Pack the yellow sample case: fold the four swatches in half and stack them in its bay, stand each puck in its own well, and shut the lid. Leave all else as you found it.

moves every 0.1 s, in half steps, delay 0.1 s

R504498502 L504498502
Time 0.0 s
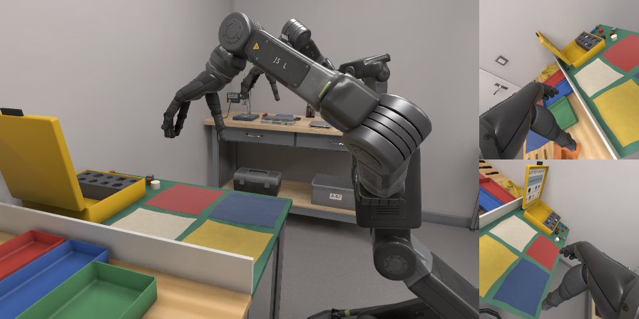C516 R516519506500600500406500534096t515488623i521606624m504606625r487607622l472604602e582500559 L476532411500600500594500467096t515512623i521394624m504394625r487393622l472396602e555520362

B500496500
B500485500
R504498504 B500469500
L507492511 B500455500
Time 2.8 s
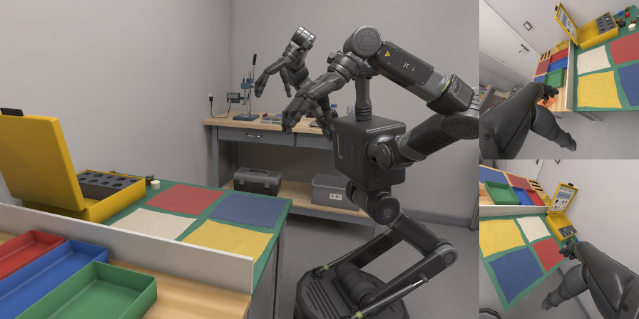C516 R531519534500600500402500478096t515488623i521606624m504606625r487607622l472604602e559500613 L548532432500600500598500522096t515512623i521394624m504394625r487393622l472396602e640520432

B504450586
B504450587
B504451587
B504451588
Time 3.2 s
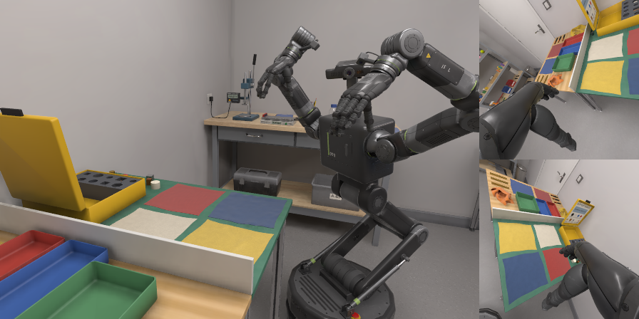C516 R534519527500600500411500454096t515488623i521606624m504606625r487607622l472604602e540500611 L576531434500600500589500546096t515512623i521394624m504394625r487393622l472396602e665520457

B504451586
B504451586
B503452584
B503454580
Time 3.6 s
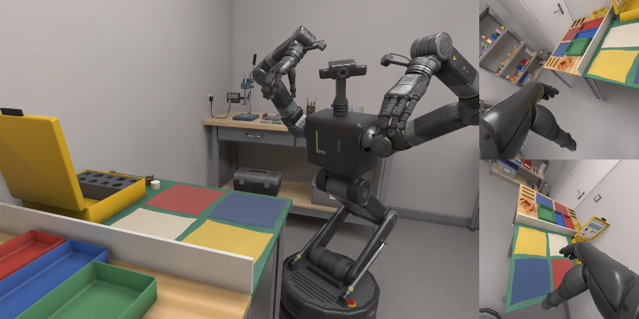C516 R538519522500600500425500433096t515488623i521606624m504606625r487607622l472604602e523500604 L602532441500600500574500567096t515512623i521394624m504394625r487393622l472396602e683520486

B503455577
B503457575
B503460571
B503462568
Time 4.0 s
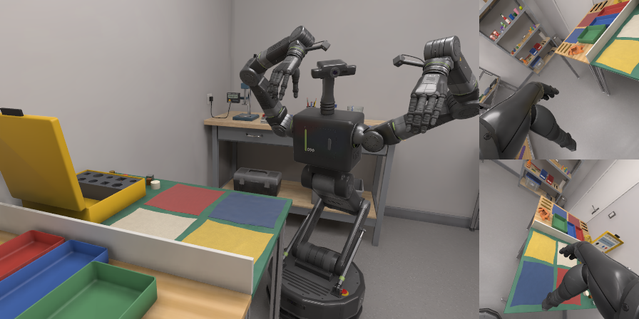C516 R542519518500600500442500419096t515488623i521606624m504606625r487607622l472604602e510500595 L623532454500600500558500582096t515512623i521394624m504394625r487393622l472396602e692520515

B502465562
B501468556
B501471550
B501474545
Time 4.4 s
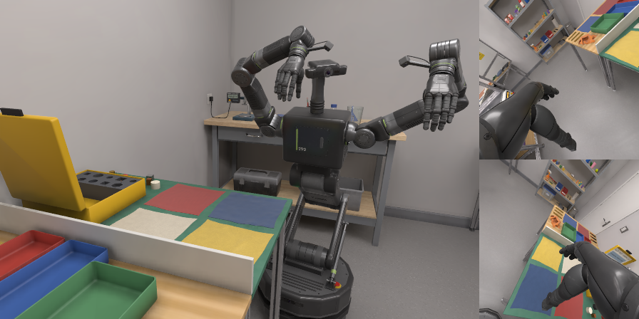C516 R547519516500600500456500410096t515488623i521606624m504606625r487607622l472604602e502500587 L637532466500600500543500590096t515512623i521394624m504394625r487393622l472396602e694520538

B501478538
B501481532
B500486525
B500490518
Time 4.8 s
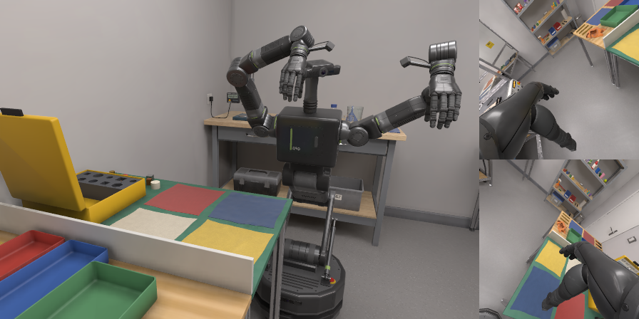C516 R549519515500600500465500406096t515488623i521606624m504606625r487607622l472604602e498500581 L643532474500600500534500594096t515512623i521394624m504394625r487393622l472396602e694520552

B500494511
hold
hold
hold
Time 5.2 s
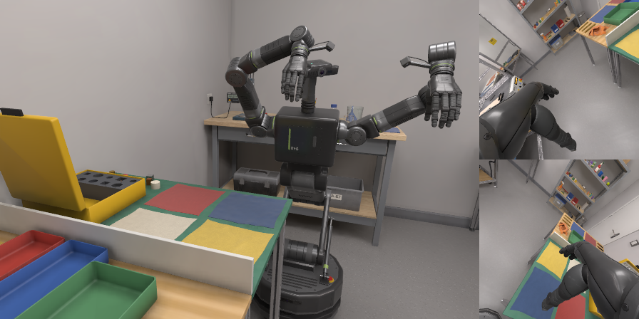C516 R549519514500600500467500406096t515488623i521606624m504606625r487607622l472604602e497500580 L645532476500600500533500595096t515512623i521394624m504394625r487393622l472396602e693520554

B498496500
B492486501
B485472501
B478460500
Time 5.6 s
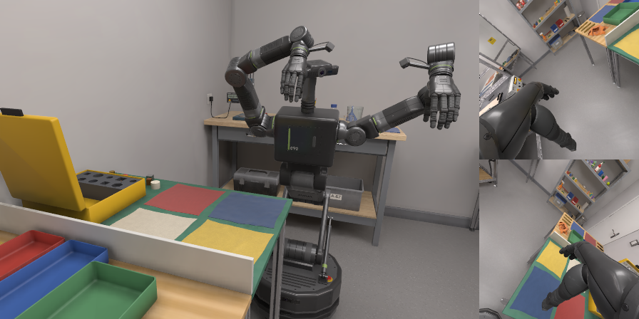C516 R545519520500600501467500406096t515488623i521606624m504606625r487607622l472604602e492500585 L640532481499600501532500595096t515512623i521394624m504394625r487393622l472396602e689520559

B474452500
B472448500
B473450500
B475456500
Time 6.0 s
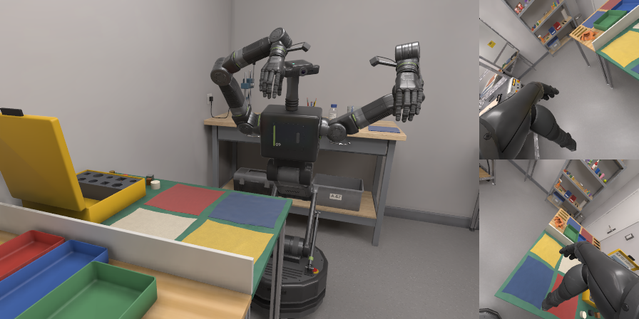C516 R528519537500600500467500406096t515488623i521606624m504606625r487607622l472604602e476500602 L624531499500600500533500595096t515512623i521394624m504394625r487393622l472396602e673520577

B480465500
B488478500
B496491500
hold
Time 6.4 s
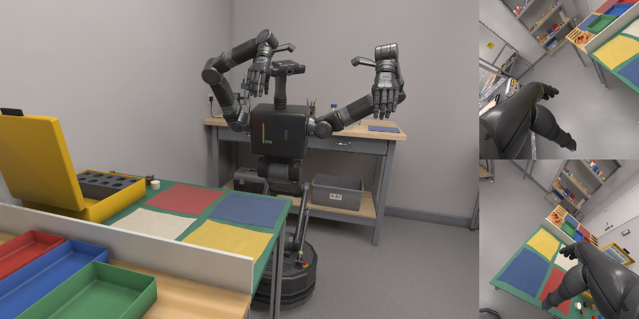C516 R520519547500600500467500406096t515488623i521606624m504606625r487607622l472604602e469500611 L616531508500600500532500595096t515512623i521394624m504394625r487393622l472396602e665520586

hold
hold
hold
hold
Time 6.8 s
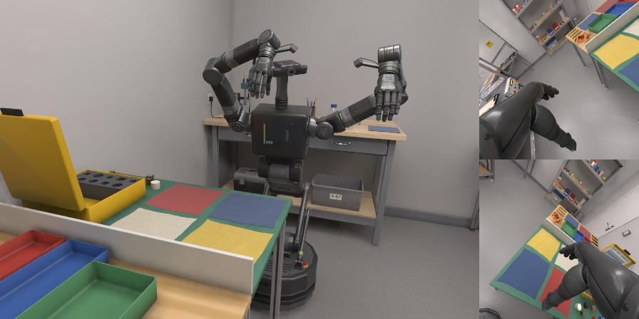C516 R522519544500600500467500406096t515488623i521606624m504606625r487607622l472604602e469500610 L618532506500600500532500595096t515512623i521394624m504394625r487393622l472396602e666520585

hold
hold
hold
hold
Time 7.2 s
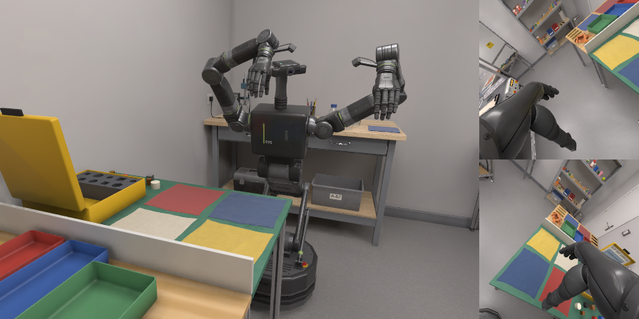C516 R522519545500600500467500406096t515488623i521606624m504606625r487607622l472604602e469500610 L617532506500600500532500595096t515512623i521394624m504394625r487393622l472396602e665520585

hold
R498498504
R504500502500500496500
R514504499501498490500
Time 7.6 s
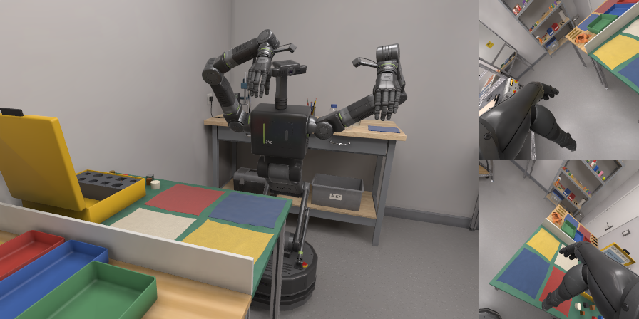C516 R522519545501600500467501406096t515488623i521606624m504606625r487607622l472604602e469500610 L617532506500600500532500595096t515512623i521394624m504394625r487393622l472396602e665520585

R524510498500496482500
R534514498501494474500e489512491
R542516498503494466500e487514489
R552514501504494458500e486518484
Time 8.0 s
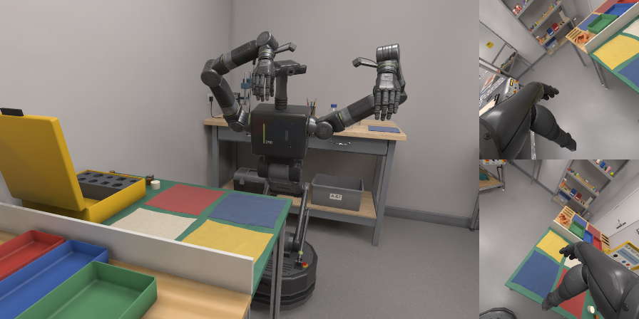C516 R530522544518598502471507405096t515488623i521606624m504606625r487607622l472604602e467503608 L617532506500600500532500595096t515512623i521394624m504394625r487393622l472396602e665520585

R562512504507496450500e482524480
R570508507512496443500e480530478
R575500512515496435500e476534477
R577490518519500430500e474538477
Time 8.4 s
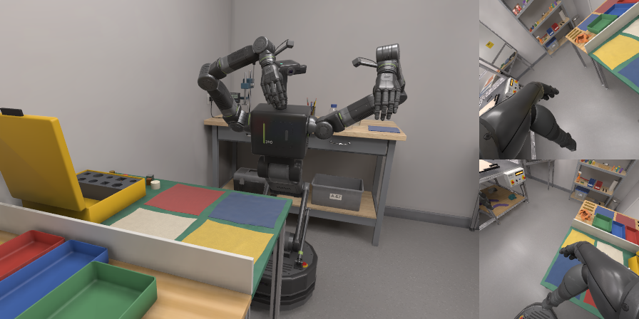C516 R545524545554584510480524405096t515488623i521606624m504606625r487607622l472604602e462509604 L617532506500600500532500595096t515512623i521394624m504394625r487393622l472396602e665520585

R574476522526502422500e474540475
R568462525535504417500e472546475
R558446526543504412500e470552475
R544430525552506407500e470554477
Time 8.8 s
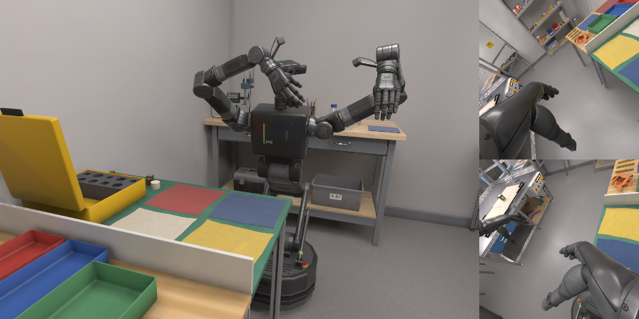C516 R561515550590537523500552414096t515488623i521606624m504606625r487607622l472604602e457518599 L617532506500600500532500595096t515512623i521394624m504394625r487393622l472396602e665520585

R524416517558508405500
R501408508566508402500
R476406496575506401500
R450410479583504400500
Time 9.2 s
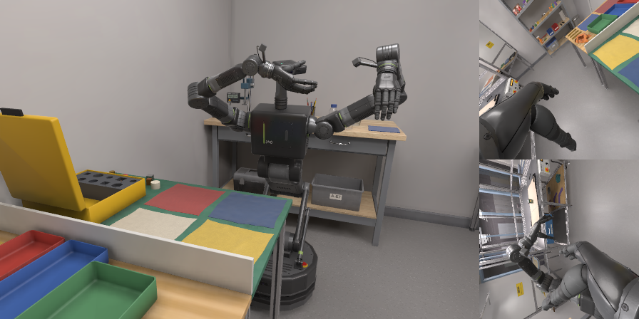C516 R563494551591463517540572443096t515488623i521606624m504606625r487607622l472604602e450531595 L617532506500600500532500595096t515512623i521394624m504394625r487393622l472396602e665520585

R428418460591504401500
R412436441599500402500
R398460419607498398500
R390492400613496397500
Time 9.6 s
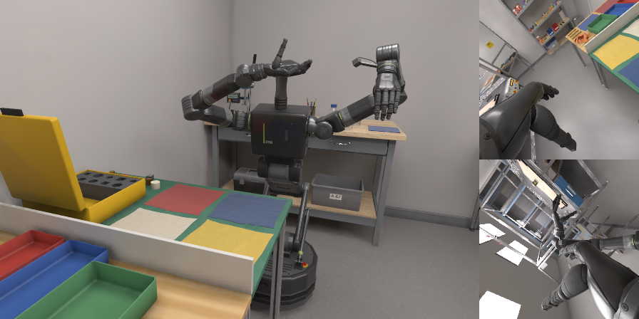C516 R545479537545416470586550488096t515488623i521606624m504606625r487607622l472604602e445543594 L617532506500600500532500595096t515512623i521394624m504394625r487393622l472396602e666520585

R386526392615494397500
R388562392613496399500
R394596399611498401500
R405622412609500403500
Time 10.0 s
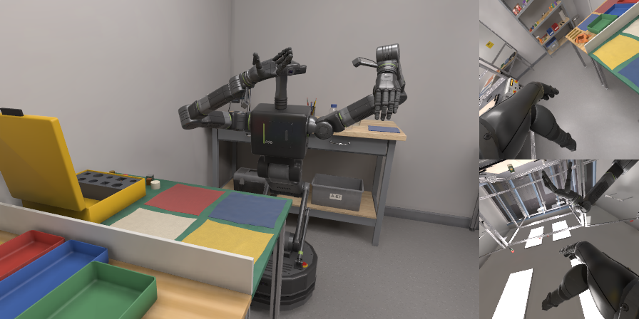C516 R518496510491463408596471502096t515488623i521606624m504606625r487607622l472604602e442554594 L617532506500600500532500595096t515512623i521394624m504394625r487393622l472396602e666520585

R417642431604504406500
R430658453602508410500e491548505
R444666474597512415500e491542507
R454662495592516423500e491538509
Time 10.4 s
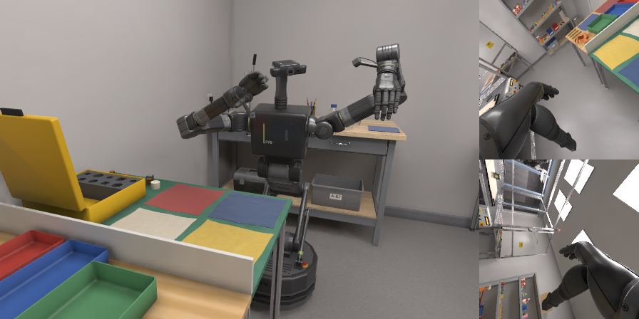C516 R505527501485532406566433467096t515488623i521606624m504606625r487607622l472604602e440564595 L617532506500600500532500595096t515512623i521394624m504394625r487393622l472396602e666520585

R460654514585522432500e491534509
R459640526580528442500e491524511
R456624536573530455500e491516513
R456606542566532463500e489510513
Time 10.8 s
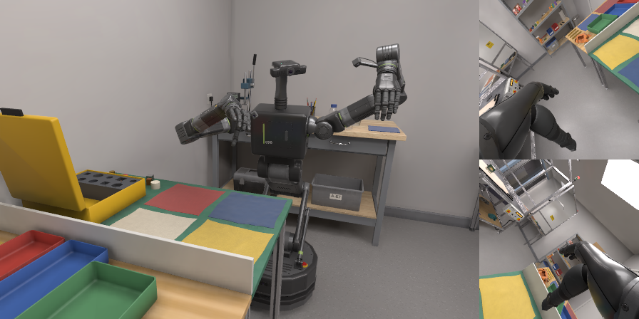C516 R498559506496581442528445421096t515488623i521606624m504606625r487607622l472604602e438570597 L617532506500600500532500595096t515512623i521394624m504394625r487393622l472396602e666520585

R457592548557532470500e489508513
R463580548553532475500e491506511
R469566549546528481500e493504509
R475554546540524486500e493504509
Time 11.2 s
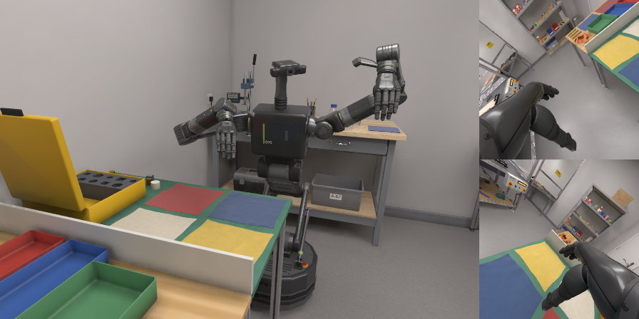C516 R490577517505597476501476403096t515488623i521606624m504606625r487607622l472604602e436572600 L617532506500600500532500595096t515512623i521394624m504394625r487393622l472396602e666520585

R480544542533522489500
R482532536527518491500
R485524529521514494500
R490514521515508495500
